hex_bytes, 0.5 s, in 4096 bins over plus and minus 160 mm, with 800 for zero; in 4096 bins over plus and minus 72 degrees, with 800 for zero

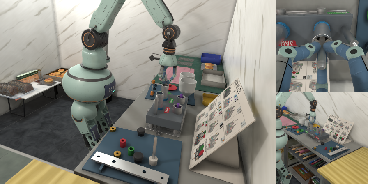R 168 353 946, 0 100 0, 78 0 62, 6, tips 0 -11 146, 10 6 145, -8 5 146. Base. Camera 543, 2 41 91, 100 -5 0

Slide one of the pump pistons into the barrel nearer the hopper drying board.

7F97FB804800800800FFF8007418628D787F89772888A8A3800800800
